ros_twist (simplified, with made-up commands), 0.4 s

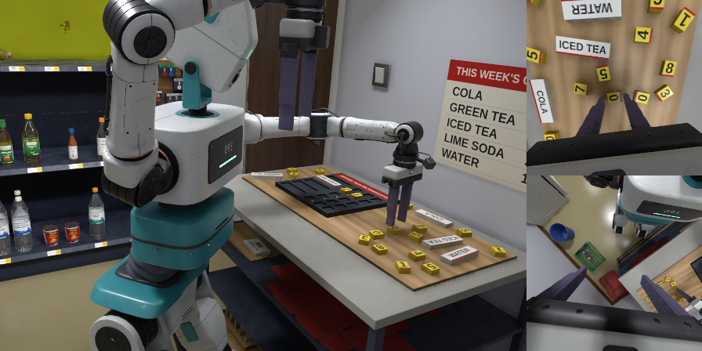R 340 -153 424, 0 0 -100, 0 100 0, 128. L 541 357 54, 0 0 -100, -54 -84 0, 45. Base. Camera 536 -972 584, -28 91 -31, 95 31 5

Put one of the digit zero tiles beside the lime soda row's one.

right_twist: {linear: {x: 0.000, y: 0.000, z: 0.000}, angular: {x: 0.00, y: 0.00, z: 0.00}}
right_gripper: {position: 0.128}
left_twist: {linear: {x: -0.004, y: 0.000, z: -0.024}, angular: {x: 0.00, y: 0.00, z: 0.00}}
left_gripper: {position: 0.045}
cmd_vel: {linear: {x: 0.000, y: 0.000}, angular: {z: 0.000}}
